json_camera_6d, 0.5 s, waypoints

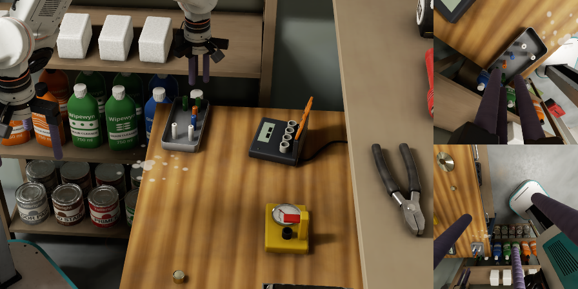R -369 5 1413, -1 75 67, -75 43 -50, 116. L -50 -176 1902, -1 75 66, -66 49 -57, 28. Camera 1302, 1 -75 -67
{"right": {"position": [-0.369, 0.005, 1.413], "rotation": [0.661, 0.506, -0.554, -0.750, 0.435, -0.498], "gripper": 0.116}, "left": {"position": [-0.050, -0.176, 1.902], "rotation": [0.755, 0.441, -0.486, -0.656, 0.492, -0.573], "gripper": 0.028}}

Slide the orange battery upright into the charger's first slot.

{"right": {"position": [-0.369, 0.005, 1.413], "rotation": [0.661, 0.505, -0.555, -0.750, 0.435, -0.498], "gripper": 0.116}, "left": {"position": [-0.060, -0.133, 1.966], "rotation": [0.781, 0.420, -0.462, -0.625, 0.516, -0.586], "gripper": 0.028}}
